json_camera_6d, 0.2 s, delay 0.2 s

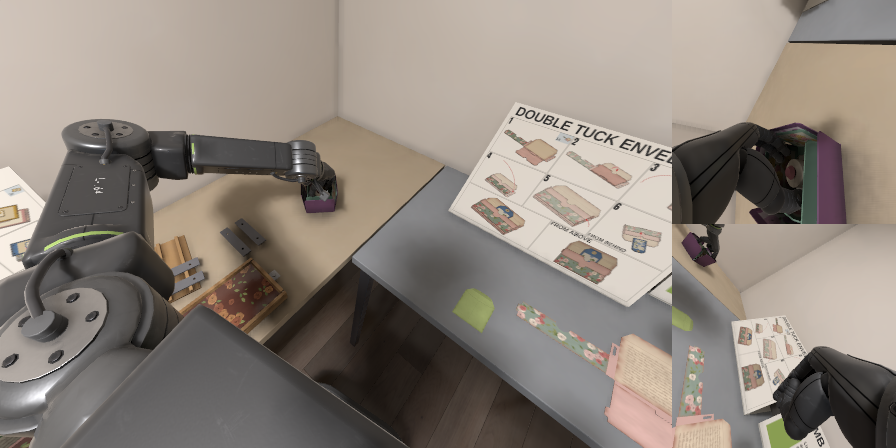R 521 192 283, 28 18 94, -13 -97 22, 0, tips 18 37 67, 15 39 104, 5 36 62, -8 33 56, -19 32 50. L -47 -98 708, -26 45 85, -64 58 -50, 43, tips 13 -12 104, 20 -67 106, 6 -67 106, -8 -34 56, -18 -33 50. Base. Head 30 50. Camera 533, 0 -64 -77
{"right": {"position": [0.521, 0.192, 0.283], "rotation": [-0.952, 0.180, 0.247, -0.127, -0.968, 0.219], "gripper": 0.000, "thumb": [0.018, 0.037, 0.067], "index": [0.015, 0.039, 0.104], "middle": [0.005, 0.036, 0.062], "ring": [-0.008, 0.033, 0.056], "little": [-0.019, 0.032, 0.050]}, "left": {"position": [-0.047, -0.098, 0.708], "rotation": [0.726, 0.673, -0.140, -0.638, 0.584, -0.502], "gripper": 0.043, "thumb": [0.013, -0.012, 0.104], "index": [0.020, -0.067, 0.106], "middle": [0.006, -0.067, 0.106], "ring": [-0.008, -0.034, 0.056], "little": [-0.018, -0.033, 0.050]}, "base": [0.000, 0.000, 0.000], "head": [0.523, 0.874]}

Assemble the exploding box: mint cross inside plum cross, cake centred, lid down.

{"right": {"position": [0.521, 0.192, 0.282], "rotation": [-0.952, 0.180, 0.246, -0.126, -0.968, 0.218], "gripper": 0.000, "thumb": [0.018, 0.037, 0.067], "index": [0.015, 0.040, 0.104], "middle": [0.005, 0.036, 0.062], "ring": [-0.009, 0.033, 0.056], "little": [-0.018, 0.033, 0.051]}, "left": {"position": [-0.048, -0.129, 0.671], "rotation": [0.727, 0.673, -0.140, -0.638, 0.584, -0.502], "gripper": 0.043, "thumb": [0.013, -0.012, 0.104], "index": [0.020, -0.067, 0.106], "middle": [0.006, -0.067, 0.106], "ring": [-0.008, -0.034, 0.056], "little": [-0.018, -0.033, 0.050]}, "base": [0.000, 0.000, 0.000], "head": [0.522, 0.874]}
